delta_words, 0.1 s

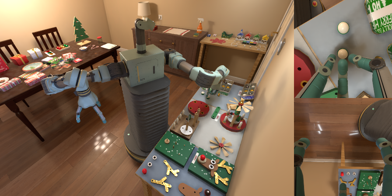R -321 565 548, 0 100 0, 91 0 42, 142, tips 0 -82 147, 71 41 147, -71 41 147. L 485 795 957, -8 98 16, 56 -9 83, 22, tips 0 21 147, 16 -18 157, 10 6 127. Base. Camera 849, -4 64 76, 100 6 0

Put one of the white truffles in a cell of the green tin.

R right 0 tipaway 0 L down 25 away 1 close 1i500500500m500500500 B500500500
